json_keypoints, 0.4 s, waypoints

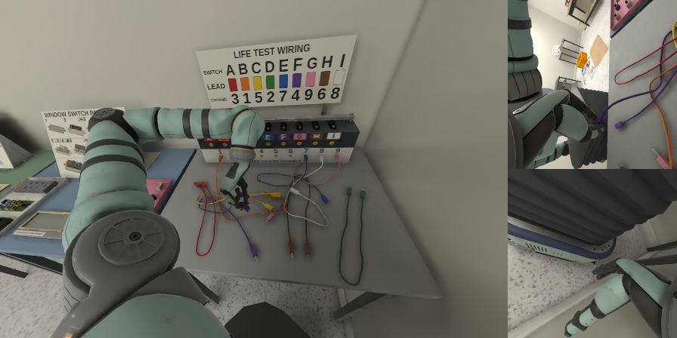R 57 -299 383, -21 -43 -88, 50 72 -47, 81, tips 13 -10 103, 18 89 104, 3 90 105. L 291 274 983, -2 -39 -92, 100 -6 0, 1, tips 13 -30 104, 13 -49 105, 6 -38 52. Base. Head 41 37. Camera 137 58 1348, 51 52 -68, 65 -76 -10
{"right": {"points": [82.2, -248.0, 488.4, 31.6, -335.6, 406.6, 82.1, -262.7, 359.1], "thumb": [12.6, -10.4, 103.3], "index": [17.8, 89.0, 104.3], "middle": [3.4, 89.7, 105.3]}, "left": {"points": [293.2, 321.4, 1093.1, 301.1, 273.5, 982.8, 280.3, 274.8, 982.7], "thumb": [12.7, -30.1, 103.7], "index": [13.3, -48.9, 105.2], "middle": [5.8, -38.2, 52.3]}, "base": [0.0, 0.0, 0.000], "head": [0.712, 0.640]}

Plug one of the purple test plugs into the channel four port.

{"right": {"points": [82.2, -248.2, 488.5, 31.9, -335.8, 406.5, 82.6, -262.9, 359.2], "thumb": [12.6, -10.3, 103.3], "middle": [3.4, 89.6, 105.3]}, "left": {"points": [307.5, 337.1, 1093.0, 327.9, 293.2, 982.7, 308.4, 288.7, 982.7], "thumb": [14.8, -43.2, 98.7], "index": [15.4, -34.9, 99.2], "middle": [5.8, -38.3, 52.3]}, "base": [0.1, -0.2, -0.001]}
